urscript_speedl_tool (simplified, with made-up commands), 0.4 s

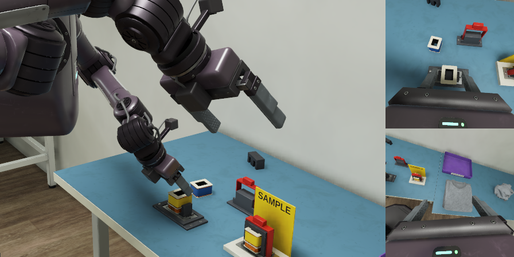R 78 267 739, 62 73 29, 69 -33 -65, 110. L -17 623 1240, 48 79 38, 62 0 -78, 60. Base. Camera 709, 1 35 93, 100 -3 0

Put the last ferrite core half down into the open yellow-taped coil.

right: speedl(in_tool([0.000, 0.000, 0.000, 0.00, 0.00, 0.00]), a=5)
right: rq_move(0)
left: speedl(in_tool([0.168, -0.014, 0.058, -0.10, 0.04, 0.12]), a=5)
left: rq_move(49)
set_base([0.000, 0.000, 0.000])
